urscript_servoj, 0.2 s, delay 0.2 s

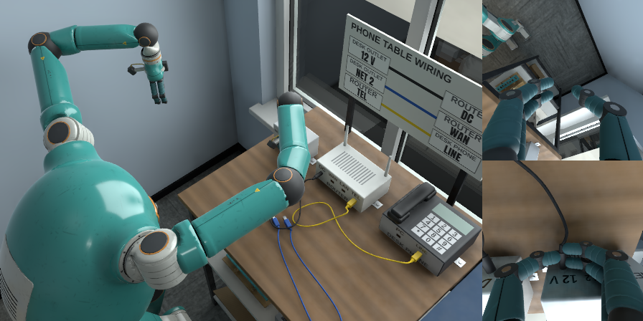R joints 117 38 -80 63 93 -85 -38, 634 -58 33, 6 1 -100, 1 100 1, 4, tips 0 -11 128, 12 8 130, -12 10 131. L joints 137 103 -100 115 -72 89 94, 437 364 134, 0 -1 -100, 56 83 -1, 28, tips 0 23 146, 12 -22 147, -12 -22 146. Torso joints 363. Base. Camera -47 -783 1175, 37 54 -76, 78 -62 -7
servoj([2.0459, 0.6569, -1.3986, 1.1060, 1.6207, -1.4785, -0.6629]) # right
rq_move(248) # right
set_thumb([0.000, -0.011, 0.128]) # right
set_index([0.012, 0.008, 0.130]) # right
set_middle([-0.012, 0.010, 0.131]) # right
servoj([2.3968, 1.8009, -1.7490, 2.0019, -1.2562, 1.5456, 1.6324]) # left
rq_move(199) # left
set_thumb([0.000, 0.023, 0.146]) # left
set_index([0.012, -0.022, 0.147]) # left
set_middle([-0.012, -0.022, 0.146]) # left
set_torso([0.363])
set_base([0.000, 0.000, 0.0000])

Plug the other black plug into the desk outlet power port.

servoj([2.0577, 0.6843, -1.4246, 1.1600, 1.6310, -1.4538, -0.6334]) # right
rq_move(255) # right
set_thumb([0.000, 0.003, 0.119]) # right
set_index([0.012, -0.005, 0.122]) # right
set_middle([-0.012, -0.002, 0.123]) # right
servoj([2.3989, 1.8013, -1.7474, 2.0019, -1.2554, 1.5482, 1.6332]) # left
set_thumb([0.000, 0.024, 0.146]) # left
set_index([0.012, -0.022, 0.146]) # left
set_base([0.000, 0.000, 0.0001])
